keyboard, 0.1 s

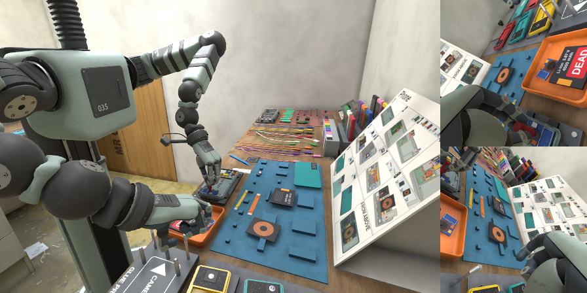R -70 288 297, 18 98 9, 86 -21 46, 29, tips 13 11 91, 13 67 91, 6 37 62, -8 34 55. L -53 330 545, 1 100 -6, -65 5 75, 5, tips 12 -30 105, 20 -48 105, 5 -48 105, -9 -36 47. Base. Camera 381, -2 38 93, 100 6 0

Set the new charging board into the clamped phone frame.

L> f1 x5
